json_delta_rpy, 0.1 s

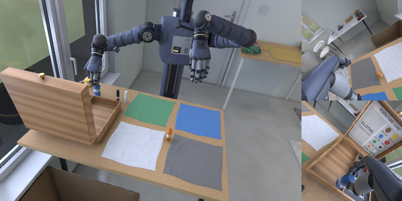R 444 -472 976, -1 0 -100, 99 -16 -1, 14, tips 15 32 124, 24 61 125, 6 62 126, -10 43 56, -22 42 51. L 611 -8 1175, 0 0 -100, -100 0 0, 96, tips 15 12 123, 21 -106 124, 4 -106 125, -13 -107 122, -28 -104 102. Base. Camera 1401 -193 1569, -81 2 -58, -4 99 9

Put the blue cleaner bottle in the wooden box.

{"right": {"position": {"x": 13.4, "y": -8.8, "z": 0.2}, "rotation": {"roll": 0.0, "pitch": -0.1, "yaw": -1.5}, "grip": 0.00}}
